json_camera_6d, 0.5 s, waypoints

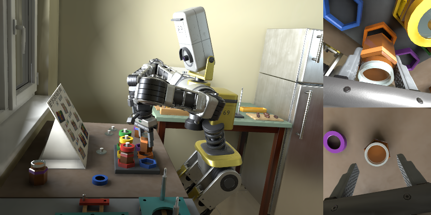R -124 56 1612, 9 94 33, 49 25 -84, 69. L -65 150 1310, 6 93 36, -64 -24 73, 52. Base. Camera 544, 10 -97 -23
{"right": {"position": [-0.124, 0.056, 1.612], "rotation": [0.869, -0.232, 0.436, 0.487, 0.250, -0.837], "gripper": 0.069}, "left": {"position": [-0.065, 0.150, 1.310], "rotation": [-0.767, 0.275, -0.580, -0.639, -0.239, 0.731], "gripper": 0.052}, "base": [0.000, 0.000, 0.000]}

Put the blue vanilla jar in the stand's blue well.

{"right": {"position": [-0.121, 0.077, 1.619], "rotation": [0.864, -0.232, 0.447, 0.497, 0.248, -0.831], "gripper": 0.069}, "left": {"position": [-0.067, 0.162, 1.313], "rotation": [-0.766, 0.272, -0.582, -0.640, -0.238, 0.731], "gripper": 0.040}, "base": [0.000, 0.000, 0.000]}
